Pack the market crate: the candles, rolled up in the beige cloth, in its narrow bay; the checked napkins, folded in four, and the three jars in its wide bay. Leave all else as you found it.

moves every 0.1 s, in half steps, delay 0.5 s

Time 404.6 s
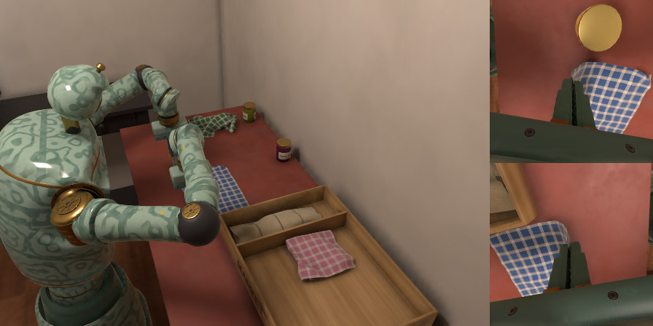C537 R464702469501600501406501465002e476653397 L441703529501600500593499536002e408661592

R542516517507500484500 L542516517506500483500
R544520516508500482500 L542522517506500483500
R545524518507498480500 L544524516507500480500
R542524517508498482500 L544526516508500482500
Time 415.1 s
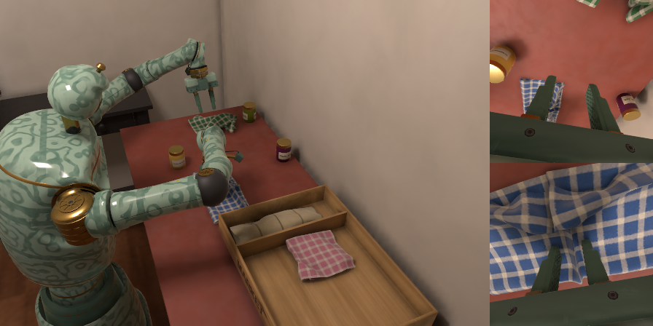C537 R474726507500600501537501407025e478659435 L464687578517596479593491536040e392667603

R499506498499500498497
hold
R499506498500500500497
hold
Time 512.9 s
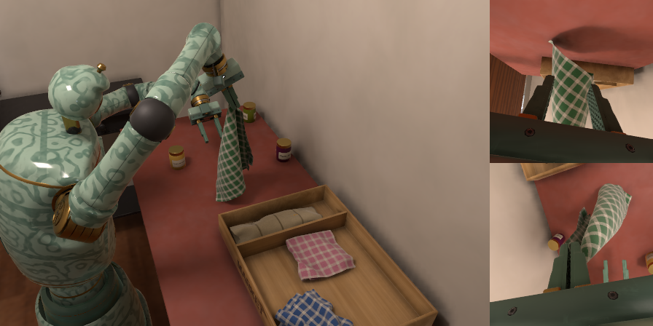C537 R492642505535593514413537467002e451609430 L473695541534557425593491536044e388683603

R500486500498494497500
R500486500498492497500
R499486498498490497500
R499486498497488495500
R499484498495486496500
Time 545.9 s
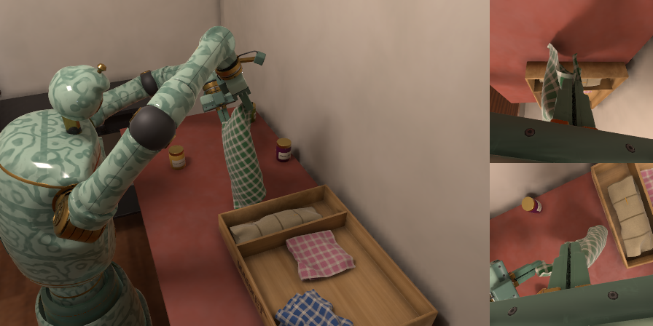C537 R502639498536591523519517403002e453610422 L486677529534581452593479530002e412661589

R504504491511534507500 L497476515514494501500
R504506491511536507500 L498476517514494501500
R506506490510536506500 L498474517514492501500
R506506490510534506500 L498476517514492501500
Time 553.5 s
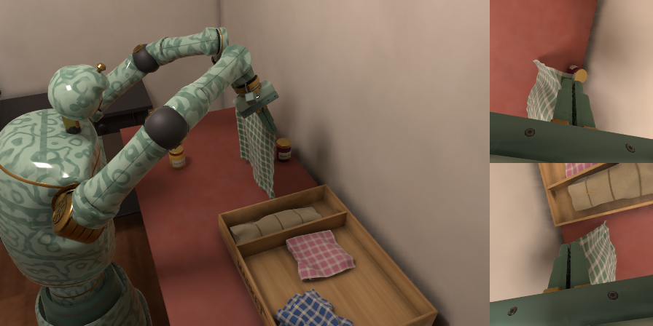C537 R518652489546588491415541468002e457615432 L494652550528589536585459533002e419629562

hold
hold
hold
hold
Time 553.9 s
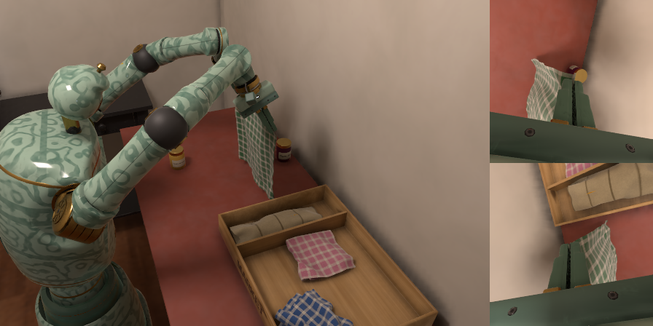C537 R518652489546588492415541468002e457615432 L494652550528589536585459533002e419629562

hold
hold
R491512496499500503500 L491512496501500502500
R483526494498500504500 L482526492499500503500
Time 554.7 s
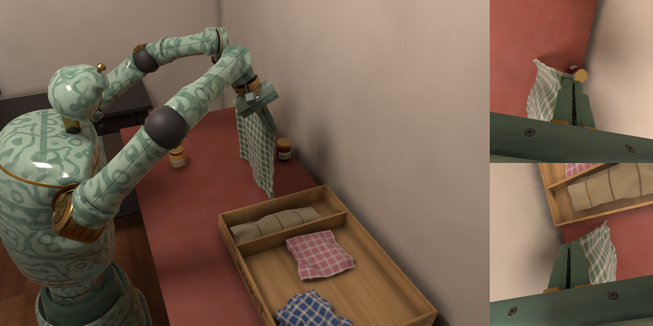C537 R518653489545589491414540468002e458615431 L494653550528589537585460533002e419629563

R473526490498500508500 L473526490496500509500
R473526490498500508500 L472526488496500509500
R473526490496500509500 L473526490496500509500
R473528490496500509500 L473526490497500506500
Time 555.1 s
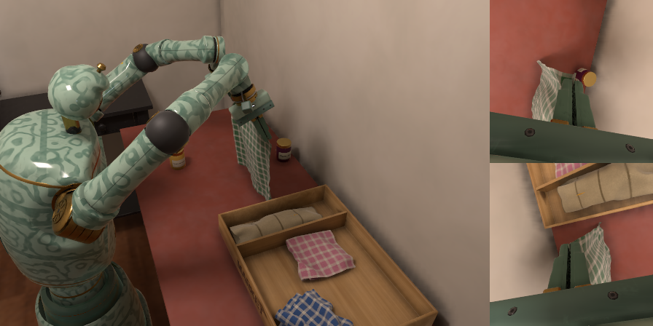C537 R514660487542590490413537467002e459616428 L490660549525590536587463533002e418630567

R470530488498502508500 L470530488497498506500
R465534483498502508500 L464534486498498508500
R460536484498500508500 L461536486496500509500
R461536486498500508500 L461536486496500509500
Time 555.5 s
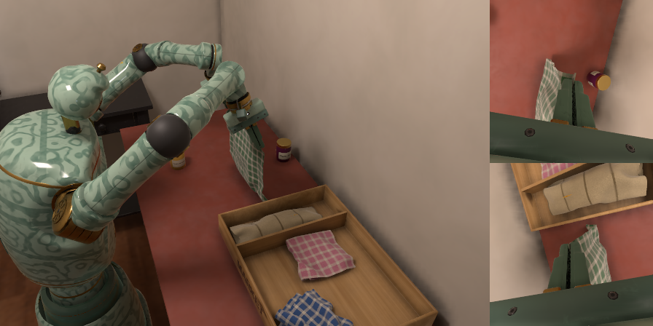C537 R508666485537592488411531466002e460616425 L485666547520592534589469533002e416631569

R461536486496500509500 L461536486496500509500
R461538486496500509500 L461538486498500508500
R460538484496500509500 L460538484496500509500
R459538485496500509500 L458538483496500509500
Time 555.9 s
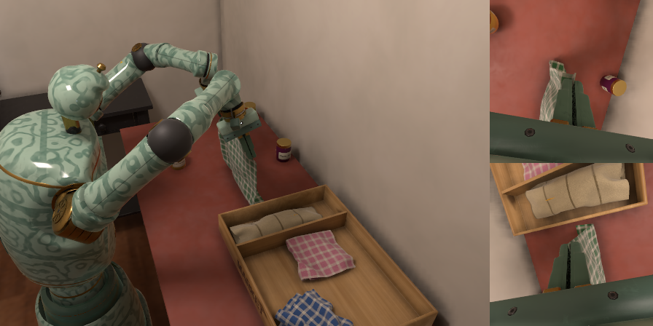C537 R502673482532594486410526466002e461617421 L478673544515594532590474534002e415632572

R458538483496500509500 L458538483496500509500
R458540483496500509500 L458538483496500509500
R458540483496500509500 L458538483494500510500
R459538485497500511500 L459538485494500510500
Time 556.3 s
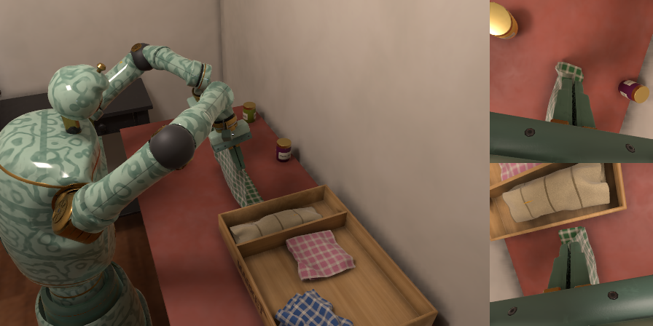C537 R494681480527595484408520465002e462619418 L470681541510595530592480535002e413633575

R459532485497500511500 L459532485496500509500
R460526484496500509500 L460526484497500511500
R460522484496500509500 L460522484497500511500
R461522486496500509500e502504496 L461524486496500509500
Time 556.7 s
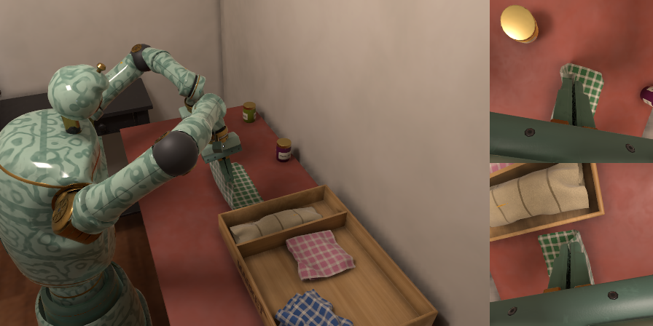C537 R485690476521596482407513465002e464622416 L461689538504596527593486535002e413635578

R461524486497500511500 L461524486496498509500
R462522487496500509500 L462522487496500509500
R467514487 L467514487497500506500
R470508488499500503500 L470508488
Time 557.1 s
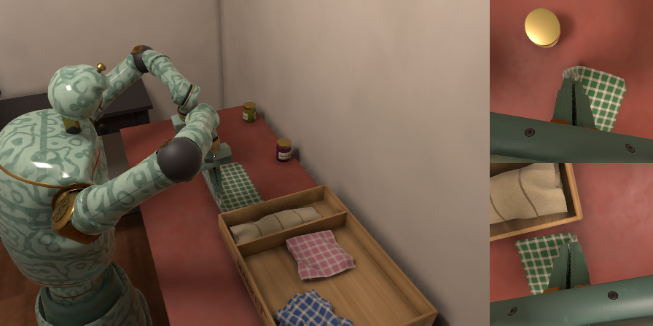C537 R477696473515597479407506464002e466624414 L453695535497597525593494535002e412636579

R472504488 L472504488
R472504488 L472504488
R473504490 L473504490
R474502492 L474504492
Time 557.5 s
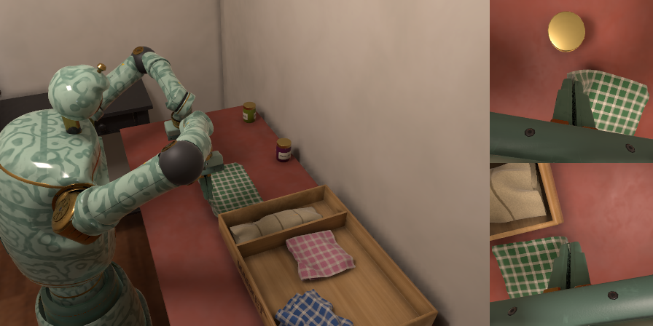C537 R470700470509597477407500464002e467625414 L446700532492597523593500535002e412638580

R483502494 L484500493
hold
R499500498
L498500501
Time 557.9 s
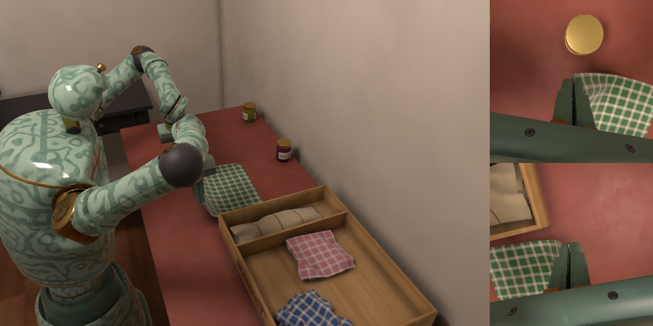C537 R464701468509597477407500464002e467625412 L440701530492597523594500535002e411637580

hold
hold
R516496507501500502500 L516498507
R531496514504500502500 L533496513497500499500
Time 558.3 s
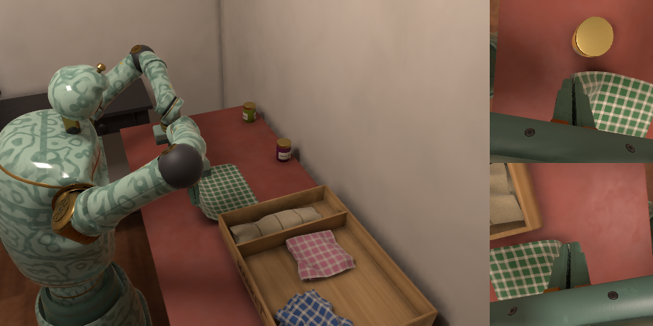C537 R462702467509597477407500464002e467626412 L438701529492597522593500536002e411636580

R541496518 L541498518495500499500
R542496517504500500500 L541498518e504524511
R542498517 L542500520498500497500e509524507
R545502518 L545504518
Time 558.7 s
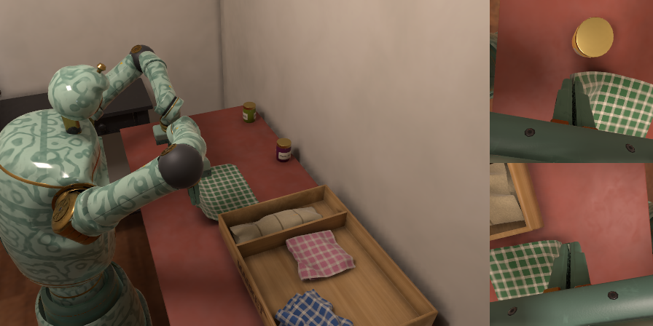C537 R463701468508597478407500464002e467626412 L439701529492597523593500536002e411637580

R548506518 L548506518
R548508518500500500500 L548506518500500500500
R545512518499500503500 L545510518498500504500
R547516517497500506500 L547516517497500506500
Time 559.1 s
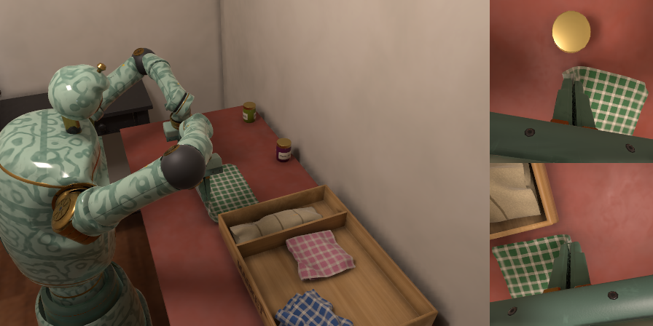C537 R472701472507598480407500464002e468627413 L448701533492598520593500536002e412641582

R547518517496500509500 L548520518497500506500
R545518518498500508500 L546520519498500508500
R537518516497500506500 L539518514498500508500
R530520512497500506500 L529518511497500506500
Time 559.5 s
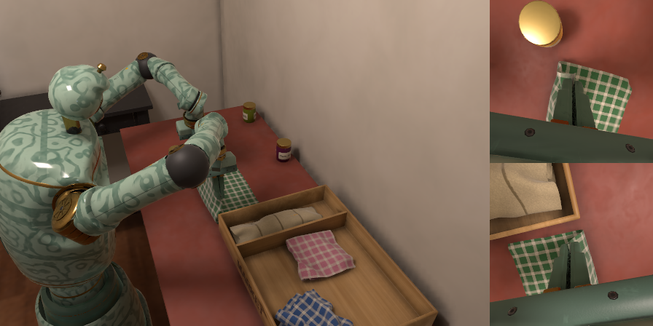C537 R482703475506598480407498464002e470630417 L458703537491598519593501536002e415644580

R527520510495500507500 L525520511497500506500
R526520508496500509500 L525520511496500509500
R526520508496500509500 L527520510496500509500
R524518509498500508500 L527520510498500508500
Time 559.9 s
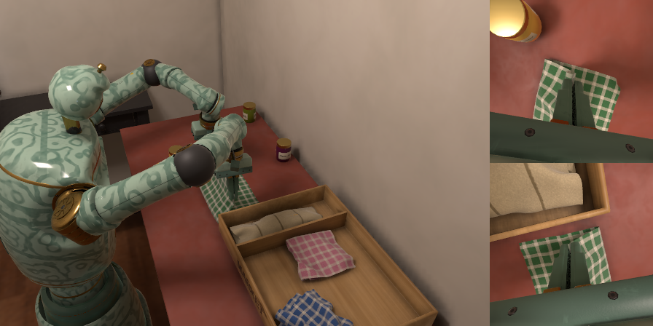C537 R492707479500597478407491464002e472634424 L468707541485597517593508536002e420649577

R521518508497500506500 L521518508498500508500
R517520506495500507500 L517518506498500508500
R515520505496500509500 L515520505495500507500
R515520505496500509500 L515520505495502507500
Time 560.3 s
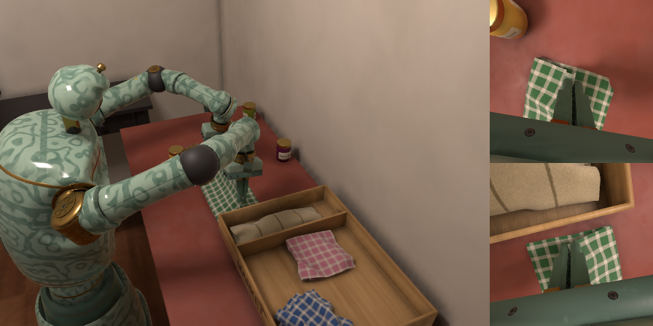C537 R497711481493597475408484465002e473639431 L473711543479597514592515535002e424654573

R515520505498500508500 L515518505496500509500
R515520505498500508500 L515520505498500508500
R513518506496500509500 L515520505498500508500
R512518505495500507500 L512518505498500508500
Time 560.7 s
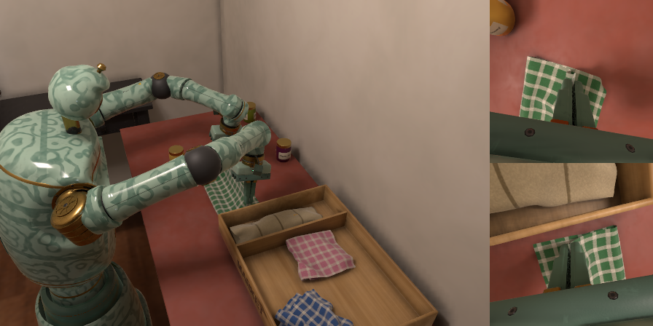C537 R501715483488595473409479465002e474643435 L477715544473596512591521535002e427657570

R509518504495500507500 L509518504498500508500
R508516502497500506500 L508516502497500506500
R504510502499500505500 L505510501498500504500
hold
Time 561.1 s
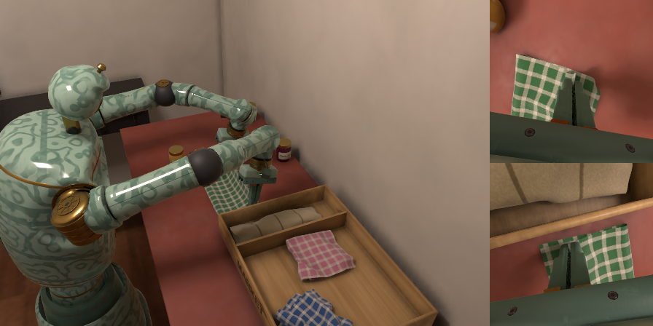C537 R505720484481594471411471466002e474650443 L481720546466594509589529534002e431663563

hold
hold
hold
R500502500500500500520e504512495 L500502500500500500520
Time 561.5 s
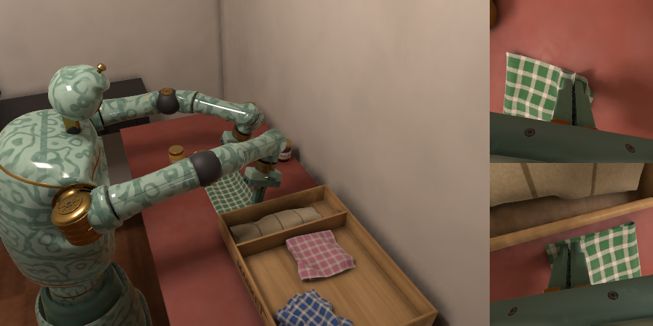C537 R507723485477592469412466466002e473655448 L483723546462592507588534534002e433666558

R500504500 L500504500
R502504499 L501504502
R503500501 L503500501
L503498501
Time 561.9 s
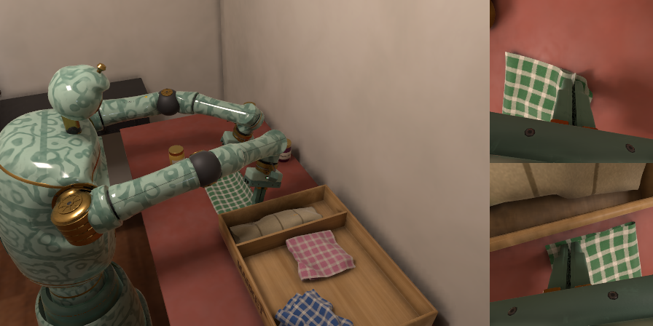C537 R507723485476592469412466466002e473656449 L483723546462592507588534534002e433666557

R501498502 L503498501
R505496501 L504496502
R509494504 L506494503
R509492504 L511492503
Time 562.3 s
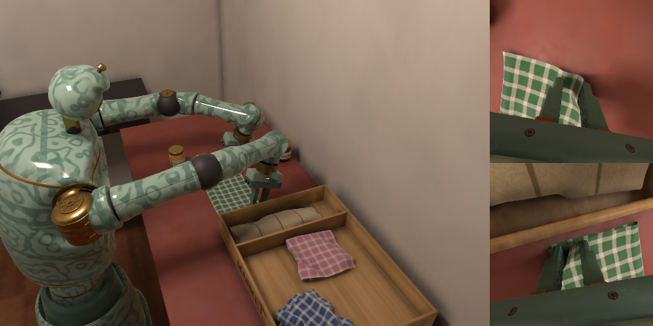C537 R507724485476592469412466466022e473658449 L483724547462592507588534534022e434667556

R509492504e495516515 L512492505
R512488505501500497500e496512509 L512488505501500497500
R515484505501500495500e495504507 L513482506502500496500
R515480505502500492500e499496505 L515478505503500494500
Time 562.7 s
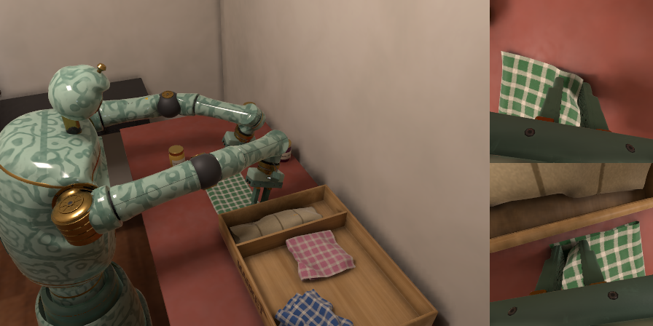C537 R509723485476592469412466466022e473659451 L484724547462592507588534534022e434667554

R513476506502500492500 L514476504504500491500
R509470504505500488500 L509470504506500487500
R506462503506500483500 L506462503508500482500
R504456500508500479500 L504456502507500480500
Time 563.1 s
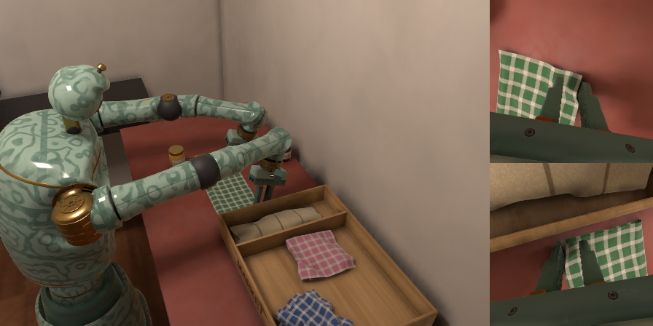C537 R511721487477592469412467466022e472661454 L487722548463593508588533534022e435667549

R501454502509498481500 L500454500507500480500
R493456504512490488500 L490458506502494483500
R482460506514482496500 L481458511496488486500
R476462507514478501500 L473460513493484488500
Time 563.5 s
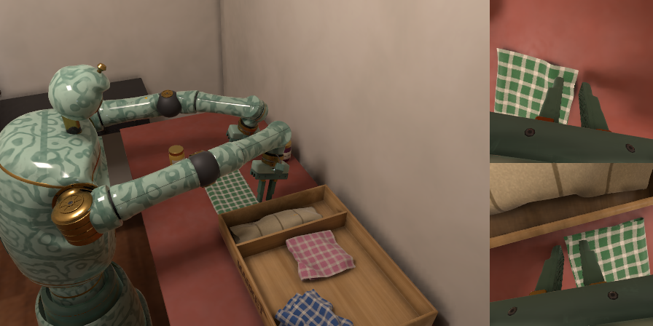C537 R514715487486595472409476466022e473656450 L490716549471595512591523535022e434662554

R475462505514478501500 L472460512493484488500
R477460504514476501500 L473460513493484488500
R478460506514476501500 L475460512494486490500
R476462507514478501500 L473460513492486491500
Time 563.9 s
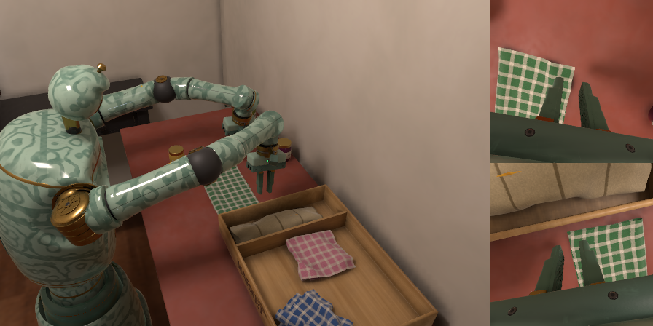C537 R513707488496597478409487460022e474649442 L489708550482598513592511538022e430656562

R476464507514478501500 L473460513491484489500
R477462504514478501500 L473460513493484488500
R480464505512478500500 L477462511494486490500
R486476504507486500500 L485476506496492493500
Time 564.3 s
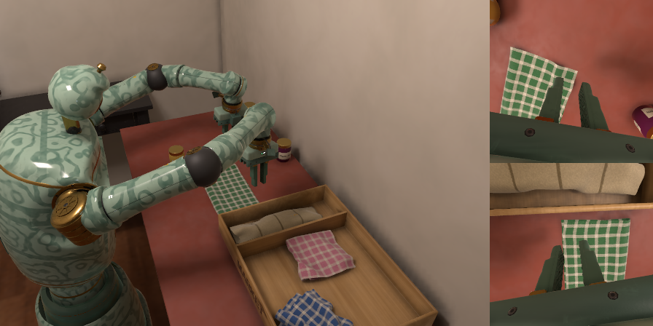C537 R508700489499599487417492444022e474643434 L484700553490599507588505547022e423650573

R494490501
hold
L499498498
R497500499500498500534
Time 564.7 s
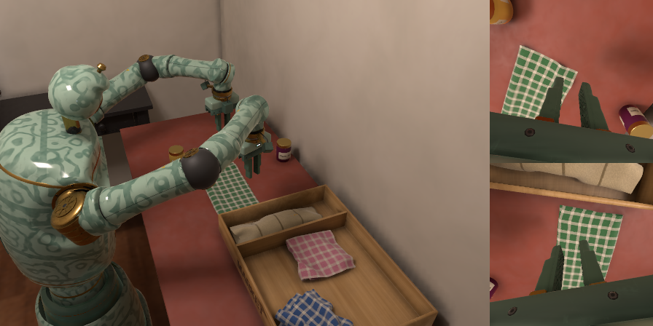C537 R503691491500600498429499430022e474638425 L478691556499600501582500557022e413645583

R491504505500488500500 L493496504
R486512513500480500500 L491496508500498500500
R481514516500476500500 L490494511
R480514517500474500500 L489494509500498500500
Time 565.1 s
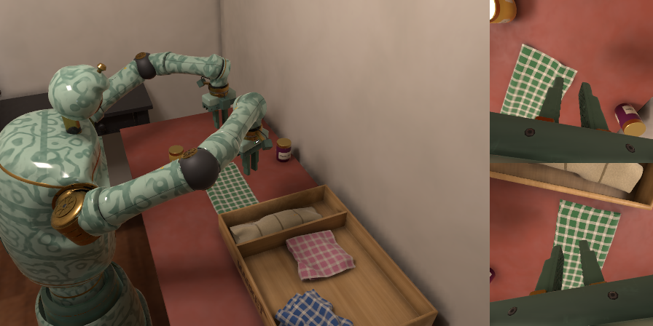C537 R503690491500600500430500428022e474638425 L478690556500600500581500559022e412645585

R480512514500474500500 L489496509500498500500
R481514516500474500500 L489496509
R481514516501474502500 L489496509500498500500
R481514516501474502500 L488494507
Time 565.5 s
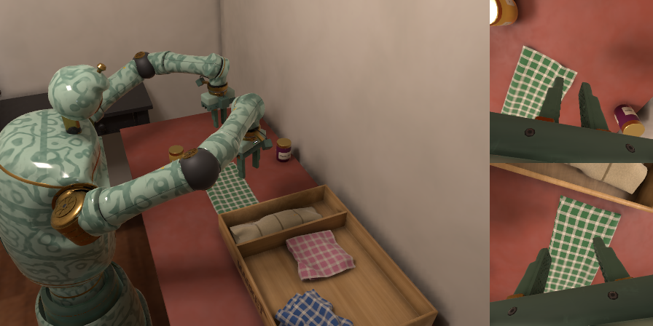C537 R501692493500600500439500421056e474638426 L476689557500600500581500559022e410644586

R481514516500474500500 L488494507500496500500
R481514516500474500500 L489494509
R481514516500474500500 L489494509
R480514514500474500500 L489494509501498502500
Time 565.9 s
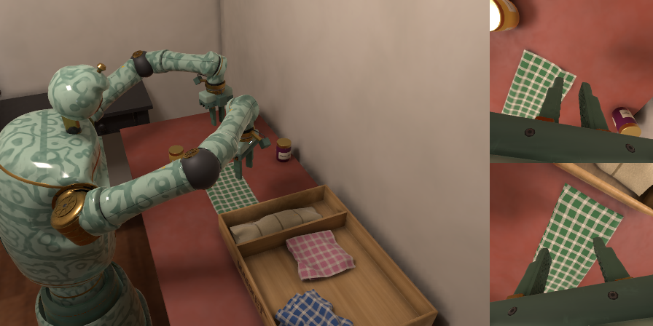C537 R497695496500600500455500411056e474640428 L474689559501600500580500560022e408644587

R480514514500472500500 L489494509
R481514516500474500500 L489496509500498500500
R481512516500474500500 L489496509
R481512516500474500500 L489494509500498500500
